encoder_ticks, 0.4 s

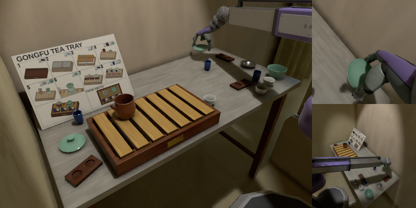R joints 26 81 291 26 -52 -45, 843 -305 84, 0 0 -100, 99 14 0, 91, tips 14 -4 122, 24 102 120, 6 103 123, -8 28 66, -16 31 57. Torso joints 683. Base. Camera 55 735 575, 62 -53 -58, -66 -75 -3
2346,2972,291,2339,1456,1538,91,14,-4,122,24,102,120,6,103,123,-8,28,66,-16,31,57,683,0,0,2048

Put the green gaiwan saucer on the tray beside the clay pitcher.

2303,2992,229,2344,1431,1540,76,14,12,123,24,94,122,6,93,124,-8,29,64,-16,31,57,683,0,0,2048
